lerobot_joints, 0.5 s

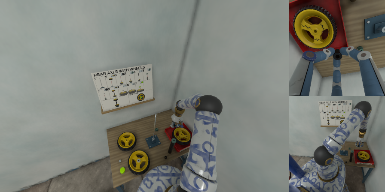R joints 24 53 17 89 -21 41 -65, 566 -114 799, 0 0 -100, 39 92 0, 15, tips 0 -14 146, 14 8 146, -14 8 146. Torso joints 536. Base. Camera 26 151 1572, 78 0 -63, 0 -100 0
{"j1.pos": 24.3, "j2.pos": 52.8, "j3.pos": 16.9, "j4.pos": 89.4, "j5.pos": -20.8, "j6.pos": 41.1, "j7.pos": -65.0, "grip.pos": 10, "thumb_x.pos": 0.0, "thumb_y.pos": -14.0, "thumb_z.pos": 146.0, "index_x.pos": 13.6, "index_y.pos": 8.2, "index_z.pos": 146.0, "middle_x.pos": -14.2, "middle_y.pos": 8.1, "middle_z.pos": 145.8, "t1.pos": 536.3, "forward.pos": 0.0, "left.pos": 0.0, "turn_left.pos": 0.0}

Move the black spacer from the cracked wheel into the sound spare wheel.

{"j1.pos": 15.8, "j2.pos": 44.2, "j3.pos": 19.6, "j4.pos": 89.5, "j5.pos": -17.7, "j6.pos": 49.8, "j7.pos": -57.0, "grip.pos": 0, "thumb_x.pos": 0.0, "thumb_y.pos": -5.8, "thumb_z.pos": 142.1, "index_x.pos": 3.4, "index_y.pos": 2.0, "index_z.pos": 140.2, "middle_x.pos": -3.1, "middle_y.pos": 2.3, "middle_z.pos": 139.8, "t1.pos": 536.3, "forward.pos": 0.3, "left.pos": -0.2, "turn_left.pos": 0.0}
